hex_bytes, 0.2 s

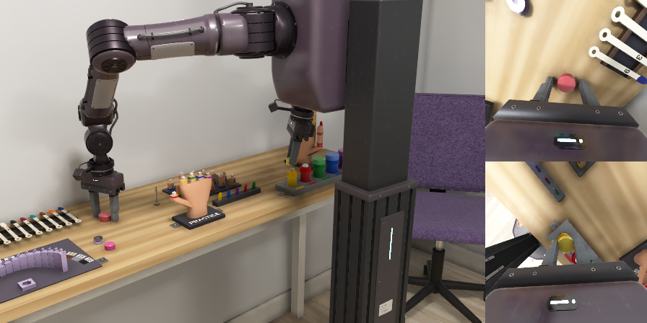R 142 503 1543, -19 98 -2, -8 0 100, 30. L -375 589 1335, 0 100 0, -89 0 46, 52. Base. Camera 1364, 0 31 95, 100 1 0

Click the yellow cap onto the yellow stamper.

7E87BD8118067FF7E2D27800800800800800800864800800800
